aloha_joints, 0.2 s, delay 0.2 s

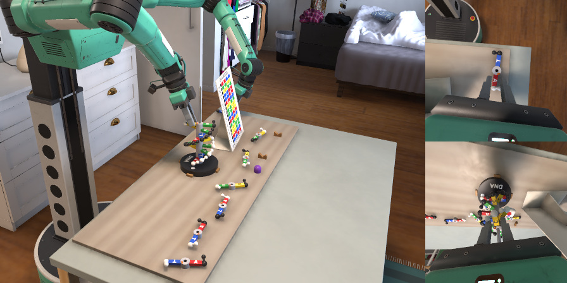R joints 102 14 -128 118 56 -55 101, 490 -13 191, 36 12 -93, -31 95 0, 21. L joints 81 59 -121 90 95 -71 23, 465 446 64, -37 4 -93, 11 99 0, 21. Torso joints 777. Base. Camera 1040 -1094 770, -35 81 -48, 91 41 3
[1.416, 1.026, -2.113, 1.568, 1.655, -1.235, 0.397, 0.19, 1.779, 0.248, -2.236, 2.066, 0.976, -0.955, 1.759, 0.19, 0.777, 0.000, 0.000, 0.000]

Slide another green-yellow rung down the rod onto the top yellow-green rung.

[1.416, 1.026, -2.113, 1.569, 1.655, -1.235, 0.399, 0.19, 1.873, 0.307, -2.228, 2.124, 1.054, -0.935, 1.689, 0.19, 0.778, 0.000, 0.000, 0.000]
